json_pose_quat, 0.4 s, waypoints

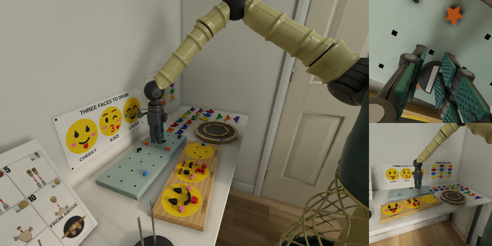R 756 -473 75, 0 0 -100, -35 -94 0, 23. Base. Camera 751 277 510, -15 -89 -43, -99 16 0
{"arm": {"position": [0.756, -0.473, 0.075], "rotation": [0.001, -0.984, 0.180, -0.001], "gripper": 0.023}, "base": [0.000, 0.000, 0.000]}

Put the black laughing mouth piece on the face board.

{"arm": {"position": [0.660, -0.432, 0.082], "rotation": [-0.002, -0.992, -0.128, -0.002], "gripper": 0.015}}
